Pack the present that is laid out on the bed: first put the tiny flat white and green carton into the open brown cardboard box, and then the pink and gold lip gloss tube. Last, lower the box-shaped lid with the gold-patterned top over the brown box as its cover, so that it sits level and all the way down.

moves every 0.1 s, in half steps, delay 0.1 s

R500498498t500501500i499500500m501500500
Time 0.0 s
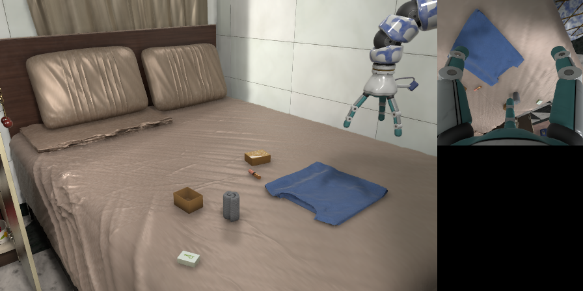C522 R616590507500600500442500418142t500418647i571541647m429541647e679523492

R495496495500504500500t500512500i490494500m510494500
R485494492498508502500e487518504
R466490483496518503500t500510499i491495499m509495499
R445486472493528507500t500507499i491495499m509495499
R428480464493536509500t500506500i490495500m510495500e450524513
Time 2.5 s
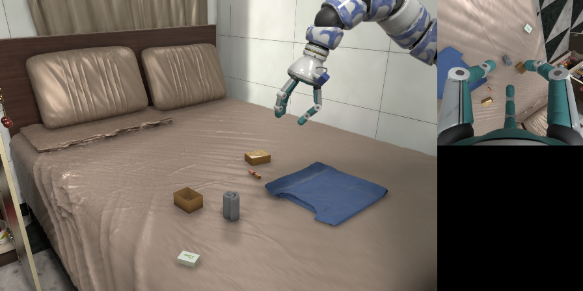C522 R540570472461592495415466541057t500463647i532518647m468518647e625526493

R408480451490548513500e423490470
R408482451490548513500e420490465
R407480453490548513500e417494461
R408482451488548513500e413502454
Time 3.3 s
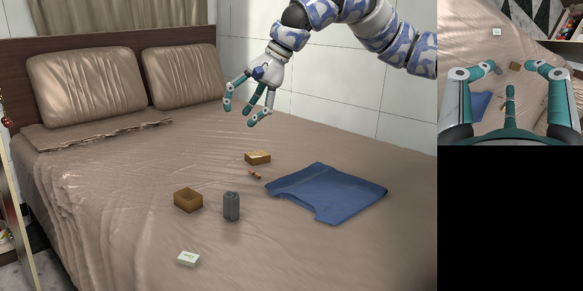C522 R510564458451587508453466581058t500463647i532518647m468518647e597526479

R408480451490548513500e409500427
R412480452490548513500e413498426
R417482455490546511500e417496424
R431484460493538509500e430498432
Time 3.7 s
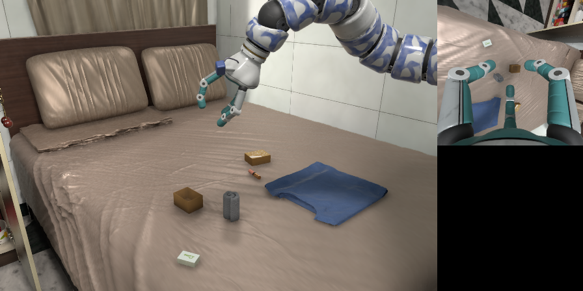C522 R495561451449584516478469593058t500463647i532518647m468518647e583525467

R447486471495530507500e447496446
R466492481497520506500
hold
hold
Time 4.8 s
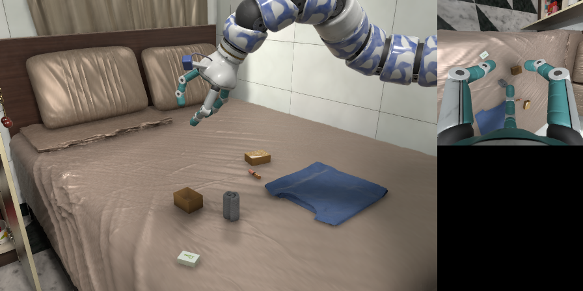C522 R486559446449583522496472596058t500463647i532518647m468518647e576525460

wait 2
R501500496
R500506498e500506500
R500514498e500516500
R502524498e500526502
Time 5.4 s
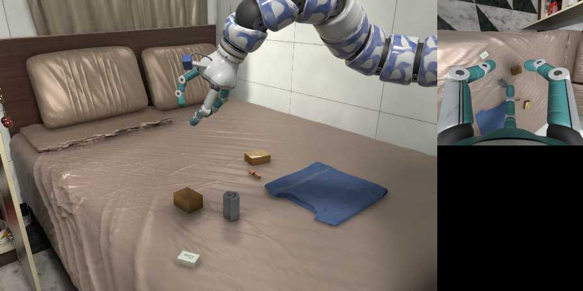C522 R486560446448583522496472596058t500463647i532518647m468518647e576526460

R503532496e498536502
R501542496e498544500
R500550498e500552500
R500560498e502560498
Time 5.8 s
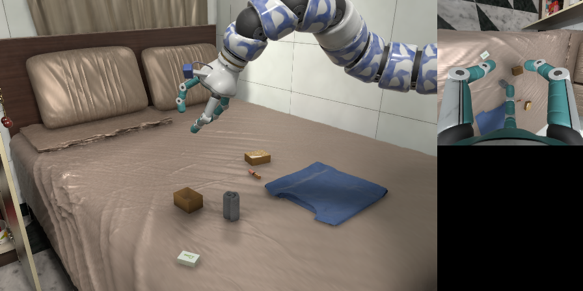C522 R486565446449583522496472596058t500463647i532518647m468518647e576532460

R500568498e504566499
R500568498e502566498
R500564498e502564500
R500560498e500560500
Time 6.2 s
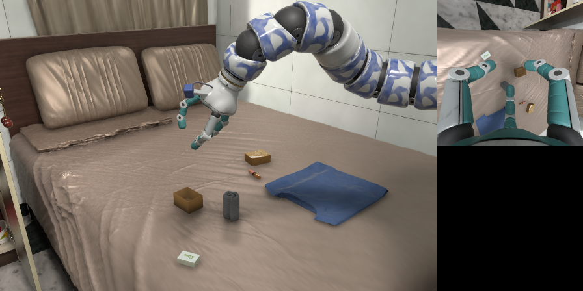C522 R486577446448583522496472596058t500463647i532518647m468518647e576543460

R502556498e500558500
R501554496e500554500
R500554498e500556500
R500556498e500558500
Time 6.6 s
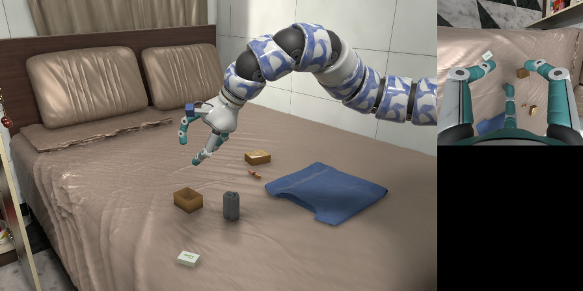C522 R486585446448583522496472596058t500463647i532518647m468518647e576552460

R500556498e500558500
R502556498e500558500
R500554498e500556500
R500554498e500556500
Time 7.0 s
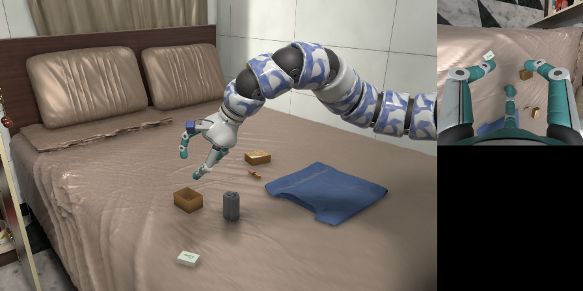C522 R486595446448583522496472596058t500463647i532518647m468518647e576561460

R500552498e498554500
R501552496e498554500
R501556496e500556500
R500556498e500558500
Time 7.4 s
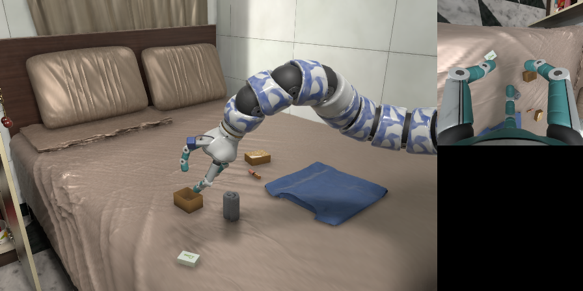C522 R486603446449583522496472596058t500463647i532518647m468518647e576569460

R500554498e500556500
R502554498e500556500
R502554498e500556500
R500554498e500556500
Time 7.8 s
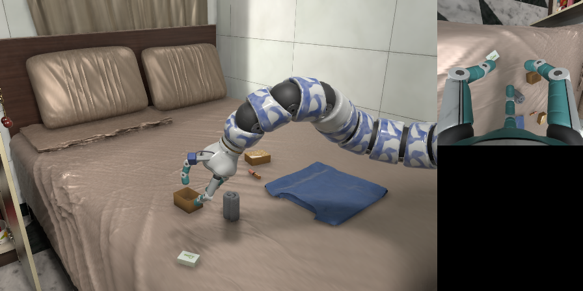C522 R486613446449583522496472596058t500463647i532518647m468518647e576578460

R500554498e498556500
R500554498e498556500
R500556498e500556500
R500554498e500556500
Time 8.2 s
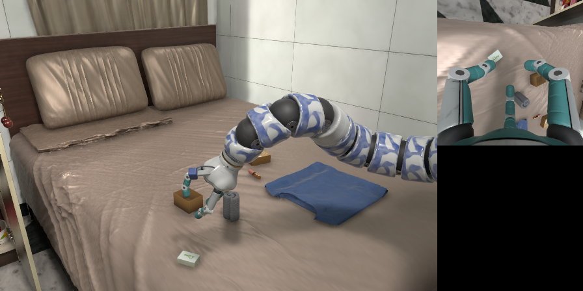C522 R486621446449583522496472596058t500463647i532518647m468518647e576587460

R500554498e500556500
R500554498e500556500
R500554498e500556500
R500552498e498556500
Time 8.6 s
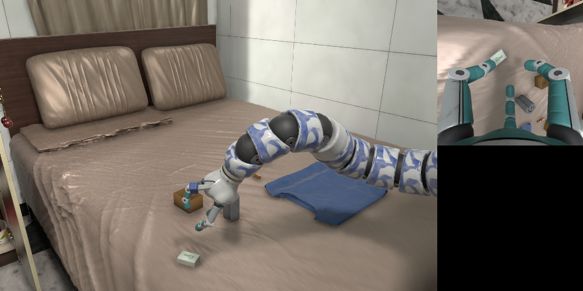C522 R486630446448583522496472596058t500463647i532518647m468518647e576596460

R500556498e500558500
R500556498e500558500
R500554498e500556502
R500548498e498554502
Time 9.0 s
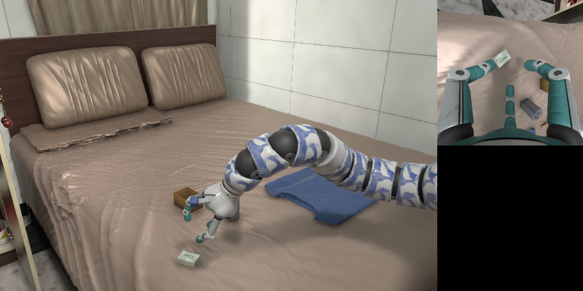C522 R486639446448583522496472596058t500463647i532518647m468518647e576605460

R502540498e496546501
R500530498e498536502
R500520498e498524500
hold
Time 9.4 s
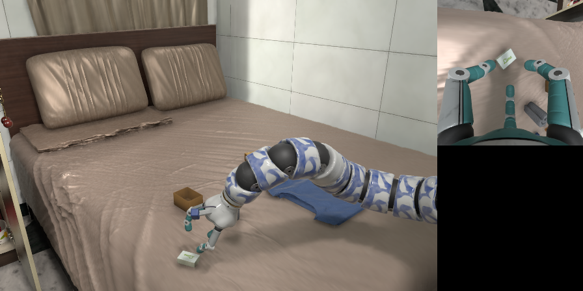C522 R486645446449583522496472596058t500463647i532518647m468518647e576612460

hold
hold
hold
R496508499
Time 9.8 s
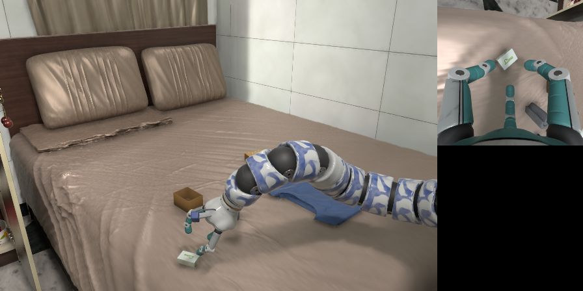C522 R486646446449583522496472596058t500463647i532518647m468518647e576612460

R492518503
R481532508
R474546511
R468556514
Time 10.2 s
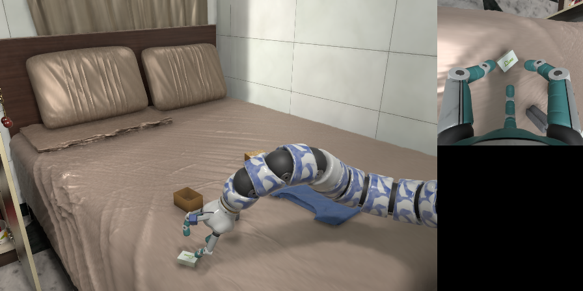C522 R483651447449583522495472596058t500463647i532518647m468518647e575614459

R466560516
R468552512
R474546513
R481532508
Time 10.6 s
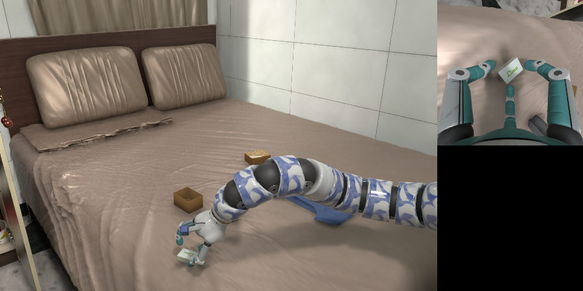C522 R478659449449583522496472596058t500463647i532518647m468519647e574619457

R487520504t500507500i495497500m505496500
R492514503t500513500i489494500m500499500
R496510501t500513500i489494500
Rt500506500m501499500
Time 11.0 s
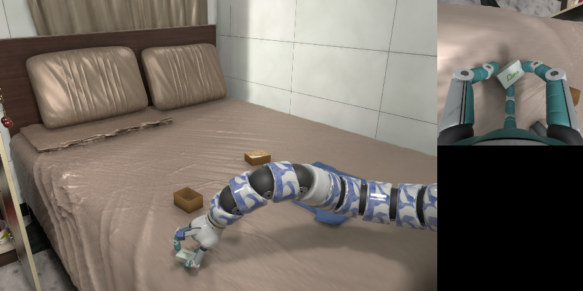C522 R476662450449583522495472596043t500474647i523514647m469518647e573620456

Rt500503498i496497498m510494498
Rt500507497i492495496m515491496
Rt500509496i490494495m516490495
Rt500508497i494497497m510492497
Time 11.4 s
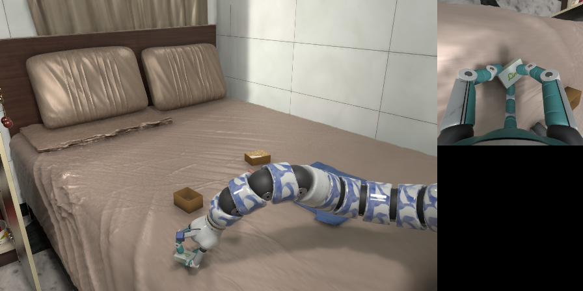C522 R476663450449583522495472596030t500477646i515508644m477517646e573621456

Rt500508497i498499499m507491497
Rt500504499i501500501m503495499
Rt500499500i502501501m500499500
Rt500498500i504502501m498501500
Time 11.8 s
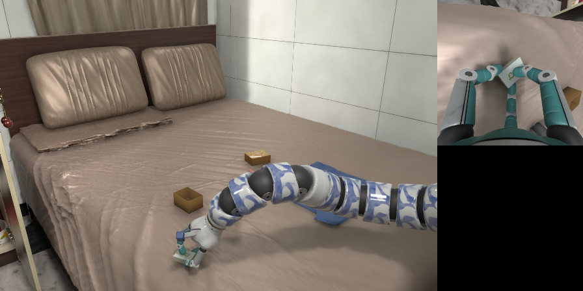C522 R476663450448583522495472596029t500476646i513507643m477518647e573621456

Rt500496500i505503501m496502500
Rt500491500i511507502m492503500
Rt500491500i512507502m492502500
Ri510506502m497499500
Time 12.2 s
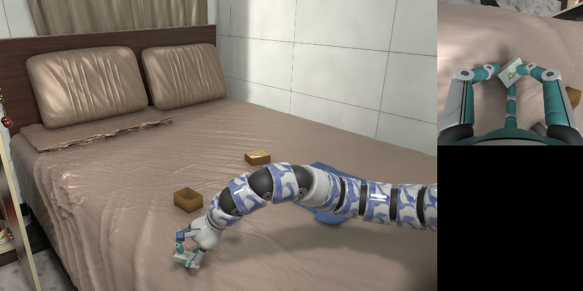C522 R476663450448583522496472596047t500469646i523513645m470520647e573620456

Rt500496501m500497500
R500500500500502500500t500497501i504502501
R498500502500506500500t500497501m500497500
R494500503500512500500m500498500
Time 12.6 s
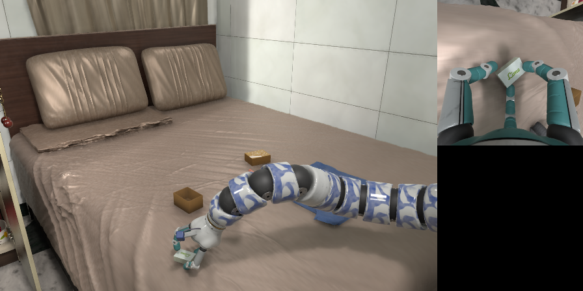C522 R476662450449583522496472596052t500466646i529517646m470517647e573620456

R491500507500518500500t500497501m500499500e482494485
R489498509500520500500t500497501e482492481
R489498509500518500500
Rm500501500
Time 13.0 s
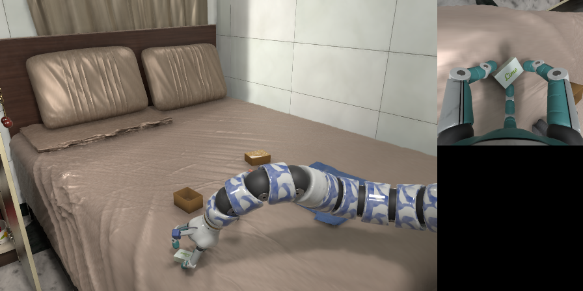C522 R475662452451583526505473596053t500465647i530517646m470517646e570619453

R494500503502508500500
hold
hold
Rt500512500i490494500m510494500
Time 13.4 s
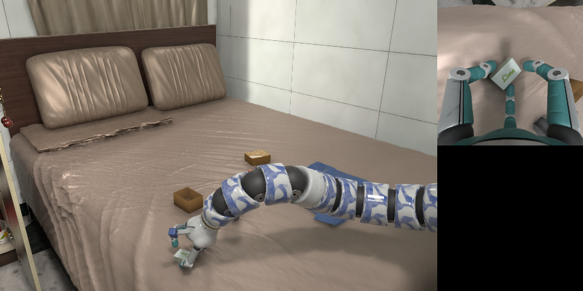C522 R474662452452583528508473596053t500465647i530517646m470517646e569619452

hold
Rt500513500i490494500m510494500
Rt500502498i497499498m503497498
Rt500505496i495497496m508493495
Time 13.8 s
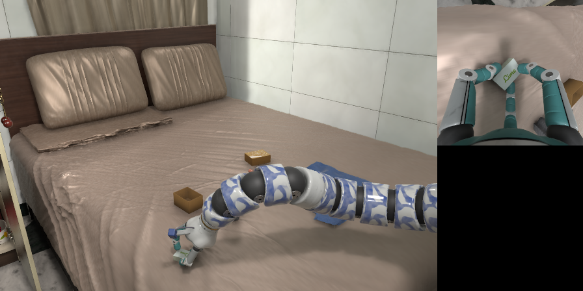C522 R474663453452583528509472596035t500474648i519511646m477515648e569619451

Rt500509495i491495495m513489493
Rm511490494
Rt500511497m510489495
Rt500511496
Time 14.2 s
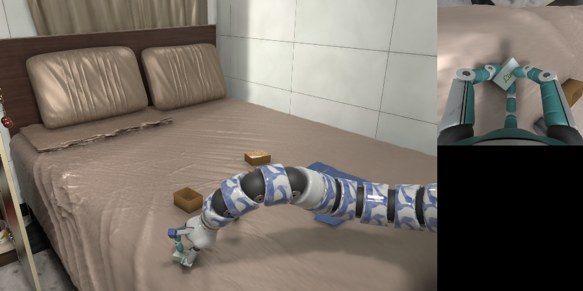C522 R474663453452583528509472596027t500474646i511507642m480515645e569619451

hold
hold
R500490498m508487495
R500480502
R499458510498500498500
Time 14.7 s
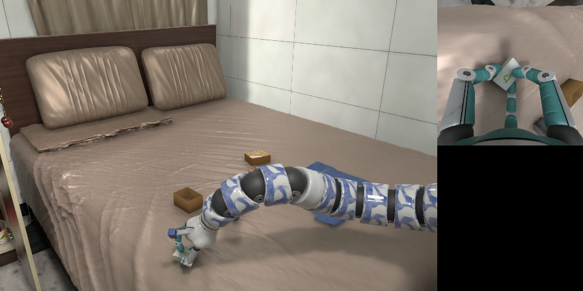C522 R474662453452583528509472596026t500474646i511506641m480515646e569619452

R497438524497502496500
R494418544495502493500m508486495e473440533
R493410564493504489500e466428542
R494418588492504487500
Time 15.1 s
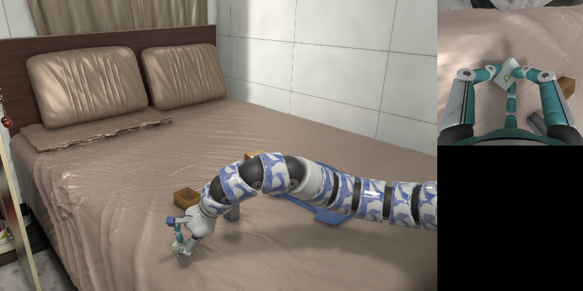C522 R473651458455585527509474596026t500474646i511506641m480515646e566611456

R490426604490504485500
R490448620490504485500
R489464628490504485500m508485495
R490476632492506485500
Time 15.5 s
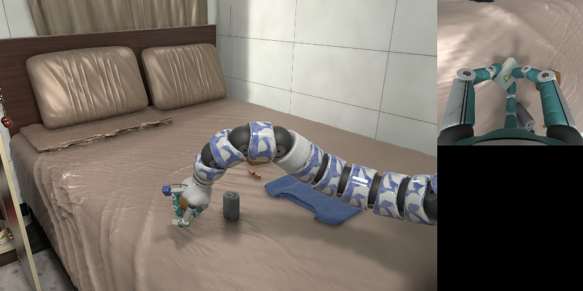C522 R472642474462590523509479597026t500474646i511506641m480515646e559601463

R491484630492506487500
R492490622494506487500
R491494614494504487500
R492500606494504487500e442460514
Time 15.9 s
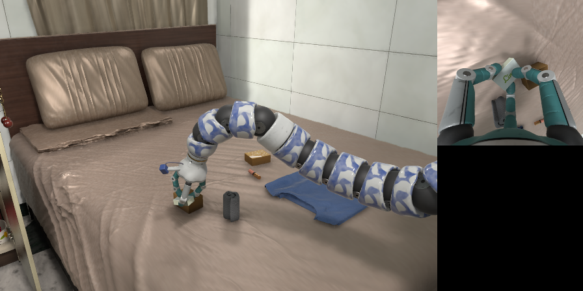C522 R470639495470593519510483598027t500474646i511506641m478514646e551593466

R492504604494504487500e437466530
R494508608496504487500e435470546
R490504602495504489500e441462551
R492508590495504489500e445452545
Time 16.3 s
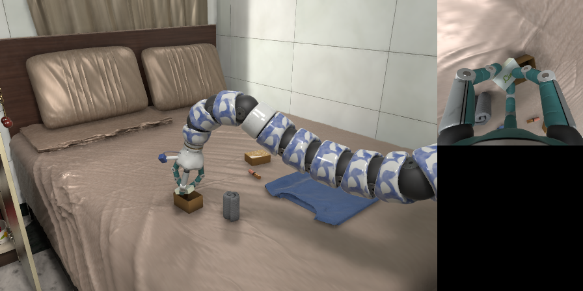C522 R469641512477596515511487599027t500474646i511506641m478514646e541587472

R492504574495502491500e454444540
R495502552497502492500e462444525
R498500532e472452510
Re484470500
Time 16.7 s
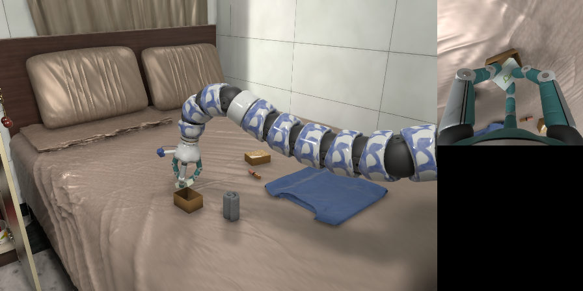C522 R468642523483598512512490599027t500474646i511506641m478514646e534578477

hold
R500500500500500500500
hold
R500498498
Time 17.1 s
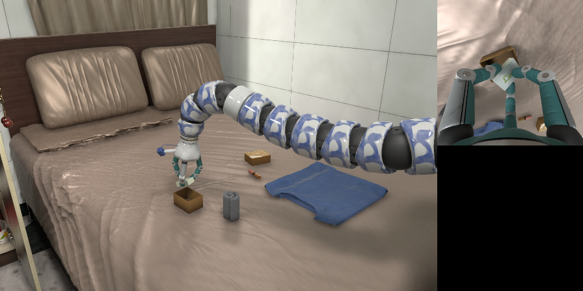C522 R468642525483598512512490599027t500474646i511506641m478514646e534576477

hold
R502502498
R502508498m509485494
R503522496
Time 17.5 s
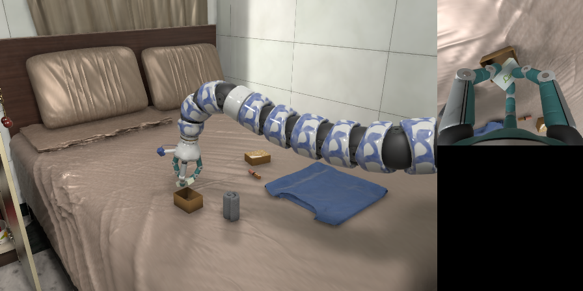C522 R468643525483598512512490599027t500474646i511506641m478514646e534577477

R504534497
R504540497
R504540497
R503532496
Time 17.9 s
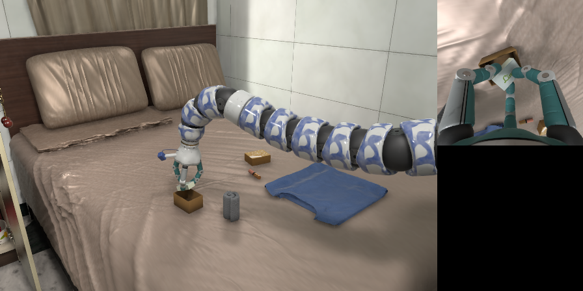C522 R469648524483598512512490599027t500474646i511506641m478513646e534580477

R500522498t500509497m509489495
Rt500504499m503495498
Rt500499500i501500500m499500500
Rt500497500i503502500m498501500
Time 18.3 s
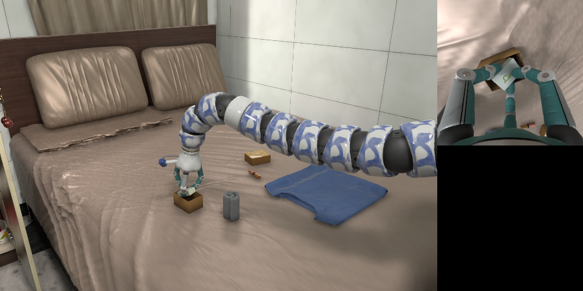C522 R469652524484598512512490599028t500473647i511506641m477514647e535582477

R500498498t500496500i505503501m496502500
Rt500493500i512507503m494503500
Rt500495500i513507504m495502500
Rt500498500i511506504m498501500
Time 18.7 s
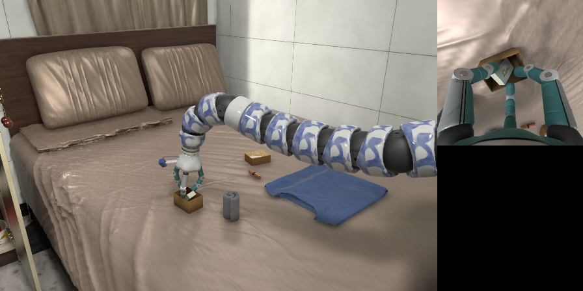C522 R469652524483598512512490599042t500467647i519511643m472517647e535582477

Ri507504502
Ri504503501
hold
hold
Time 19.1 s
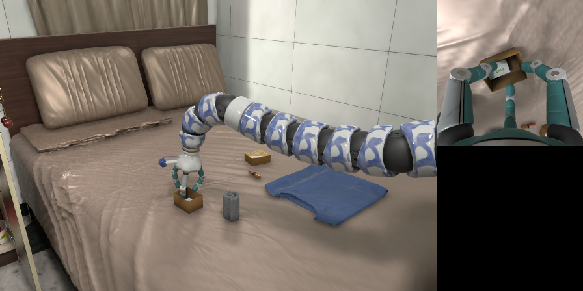C522 R469652524483598512512490599050t500466647i528516646m471517647e535582477

R502490500
R507482505500498500500
R524472517500490498500t500504499i496497499m505497498
R544468534501480496500t500508498i491495498m510494497
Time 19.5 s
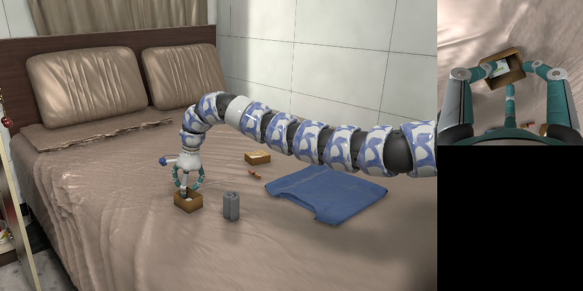C522 R470650525483598512511490599049t500467646i527516646m472516646e535582477

R571468556501468494500t500502500i499499500m502499500e542498550
R591474575499460492500t500504499i495497499m505497499e543474554
R605476589499454490500t500497501i504502501m496502501e540444550
R609480589497450490500m496502501e537434553
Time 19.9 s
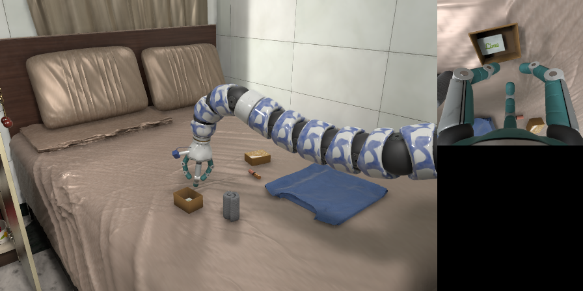C522 R482646536485598509491489599038t500472645i523513645m477513645e543580485

R610482585497450490500e531430555
R608486583499452490500i502501501e536454559
R606490585499452490500
R607492587501450490500
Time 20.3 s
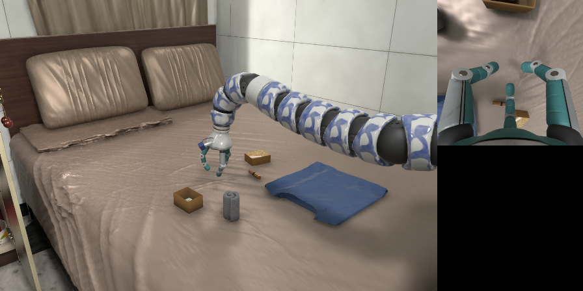C522 R499643549488599504464492593046t500469646i527515646m473515646e549571494

R611498590500452488500e550490579
R607500587499452490500e544486579
R604500583499452490500e544486575
R606506585499450490500e554506582
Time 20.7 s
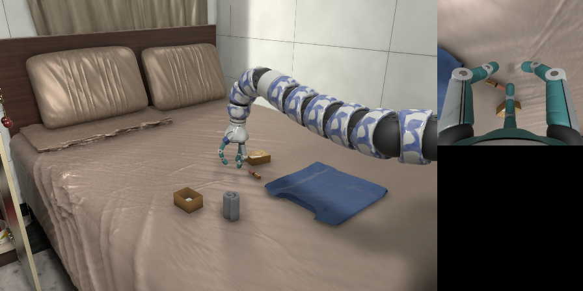C522 R516644564493600502440494580046t500469646i527515647m473516646e557570506

R602510582499450490500e548500579
R593512575499452490500e535476569
R569510556499458492500e515458554
R548506535501468492500e507456537
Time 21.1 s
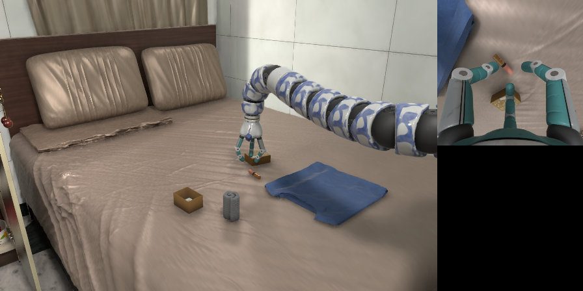C522 R532646576498600500421499562046t500469646i527515647m473516646e563568518

R526500518501480496500e501468520
Re501484510
hold
R500494500500498500500
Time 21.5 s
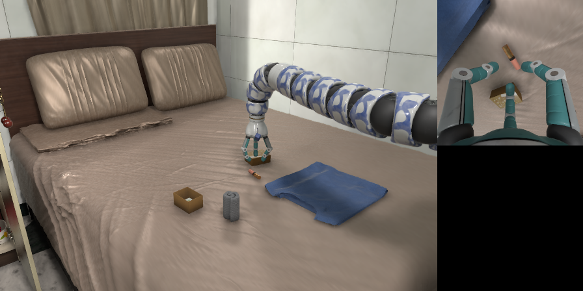C522 R535647579500600500416500555046t500469646i527515647m473516646e564564520

R500494498
R500496498
hold
R500500498
R500506498
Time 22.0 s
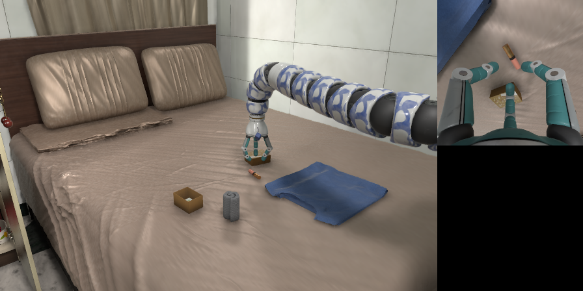C522 R535647579500600499416500554046t500469646i527515647m473516646e564563520

R500518498
R500538498502500500500
R502554498
R502566498
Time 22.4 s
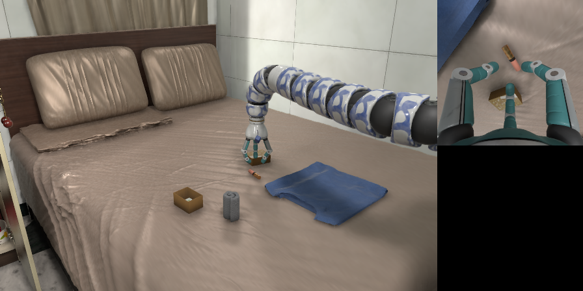C522 R535652579500600500416500554046t500469646i527515647m473516646e564566521

R500568498
R498562498
R501550496
R502534498
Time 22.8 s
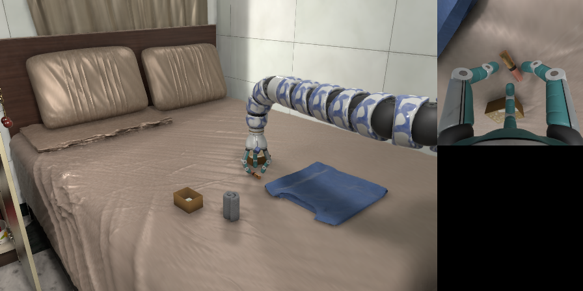C522 R535662579500600500416500554046t500469646i527515647m473516646e564572522

R500520498
hold
hold
Rt500501500i499500500
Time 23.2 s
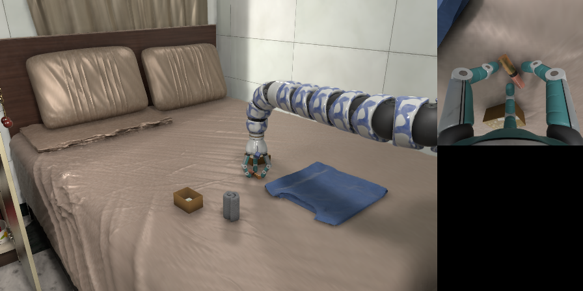C522 R535665579500600500416500554046t500469646i527515647m473516646e565574522

Rt500511500i490494500m510494500
Rt500511500
Rt500512500i489494500m510494500
Rt500503500i497499500m502499500
Rt500504499i494497498m505497498
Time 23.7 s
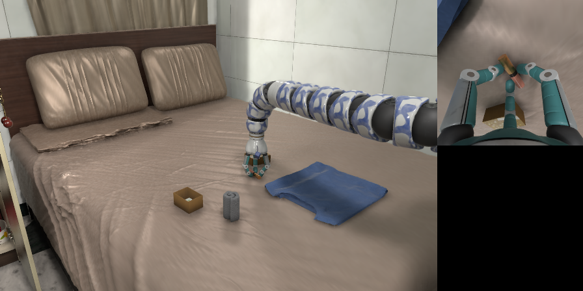C522 R535665579500600500416500554023t500481647i518510647m483510647e565574522

Rt500506497i489494495m510495495
Rt500509495i486492492m513493493
Rm510496495
Rt500508497i485491492m509499497
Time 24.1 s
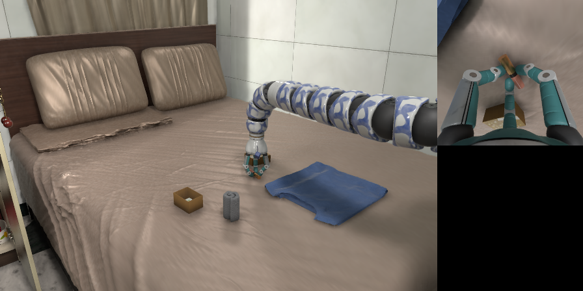C522 R535665579500600500416500554015t500485644i516510646m488504643e565574522

Rt500506498i486491493m507503499
Ri487490493
Rm507504498
Ri487489492
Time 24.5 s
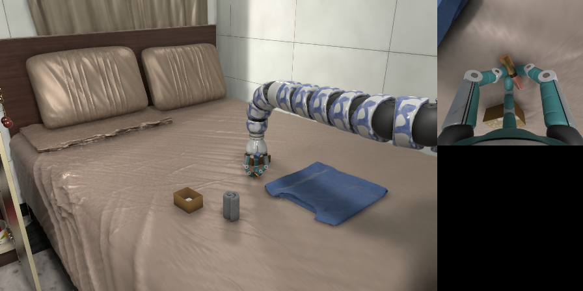C522 R535665579500600500416500554014t500487644i516510646m488504644e565574522

R500498498
R500496498m507505498
R500488498
R497476496
